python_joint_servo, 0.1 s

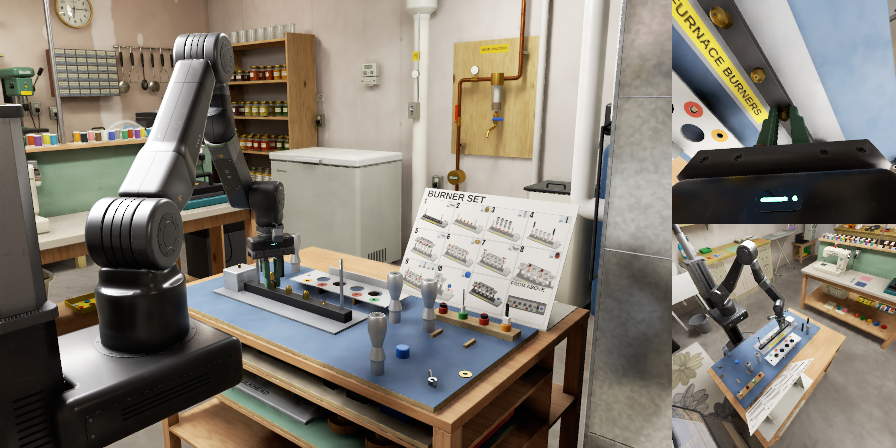R joints -32 54 89 0 37 145, 516 208 60, 0 0 -100, -92 39 0, 15. Torso joints 479. Base. Camera -365 -853 524, 71 67 -22, 68 -73 -2
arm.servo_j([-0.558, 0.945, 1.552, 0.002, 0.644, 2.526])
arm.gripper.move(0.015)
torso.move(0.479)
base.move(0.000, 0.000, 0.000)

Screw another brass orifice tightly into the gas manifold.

arm.servo_j([-0.558, 0.944, 1.552, 0.002, 0.645, 2.541])
arm.gripper.move(0.028)
